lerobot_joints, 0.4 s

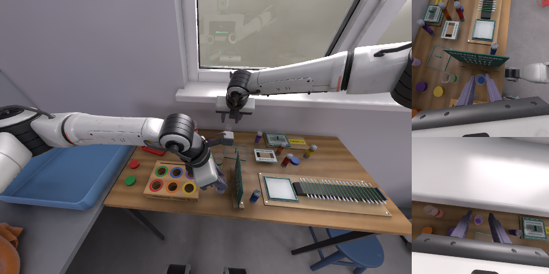R joints 109 13 -122 78 -97 55 74, 656 -82 111, 53 -3 -85, -6 -100 0, 49. L joints 84 28 -90 118 -103 66 16, 376 -37 71, 10 -41 -91, -97 -25 0, 30. Torso joints 277. Base. Camera 152 4 490, 72 3 -70, 5 -100 0
{"right_j1.pos": 109.4, "right_j2.pos": 12.7, "right_j3.pos": -122.5, "right_j4.pos": 77.9, "right_j5.pos": -96.9, "right_j6.pos": 55.2, "right_j7.pos": 74.1, "right_grip.pos": 39, "left_j1.pos": 83.5, "left_j2.pos": 27.9, "left_j3.pos": -90.3, "left_j4.pos": 118.2, "left_j5.pos": -103.3, "left_j6.pos": 65.7, "left_j7.pos": 16.2, "left_grip.pos": 23, "t1.pos": 277.2, "forward.pos": 0.0, "left.pos": 0.0, "turn_left.pos": 0.0}

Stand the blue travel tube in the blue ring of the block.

{"right_j1.pos": 109.4, "right_j2.pos": 12.7, "right_j3.pos": -122.5, "right_j4.pos": 77.9, "right_j5.pos": -96.9, "right_j6.pos": 55.2, "right_j7.pos": 74.1, "right_grip.pos": 39, "left_j1.pos": 85.7, "left_j2.pos": 28.7, "left_j3.pos": -88.1, "left_j4.pos": 118.9, "left_j5.pos": -99.8, "left_j6.pos": 67.6, "left_j7.pos": 15.7, "left_grip.pos": 19, "t1.pos": 277.2, "forward.pos": 0.0, "left.pos": 0.0, "turn_left.pos": 0.0}
